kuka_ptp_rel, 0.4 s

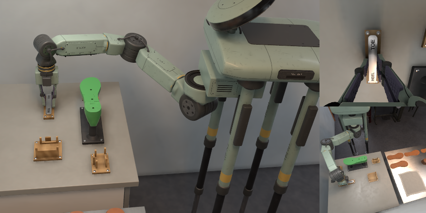R joints 52 103 -83 78 -78 99 112, 799 -122 32, 0 0 -100, -100 -9 0, 22. Torso joints 604. Base. Camera 584 1336 1072, -13 -80 -58, -99 9 9

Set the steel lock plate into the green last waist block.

PTP_REL {A1 2.85, A2 3.92, A3 3.84, A4 4.56, A5 0.60, A6 -0.89, A7 2.69}
GRIP(0.0)
